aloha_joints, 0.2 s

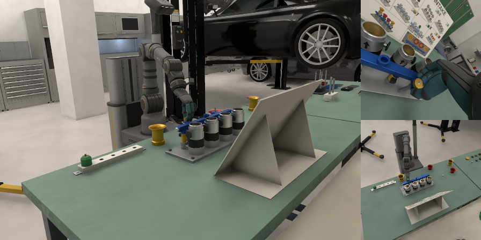R joints 16 -6 -5 113 -4 37 6, 452 -148 122, 0 0 -100, 91 -42 0, 31, tips 12 17 104, 18 61 105, 3 61 105. Torso joints 430. Base. Camera 1188 -921 419, -68 68 -28, 71 70 -4
[0.280, -0.113, -0.092, 1.970, -0.078, 0.637, 0.112, 0.39, 0.012, 0.017, 0.104, 0.018, 0.061, 0.105, 0.003, 0.061, 0.105, 0.430, 0.000, 0.000, 0.000]

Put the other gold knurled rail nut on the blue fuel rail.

[0.280, -0.115, -0.091, 1.956, -0.077, 0.654, 0.112, 0.39, 0.012, 0.017, 0.104, 0.018, 0.061, 0.105, 0.003, 0.061, 0.105, 0.430, 0.000, 0.000, 0.000]
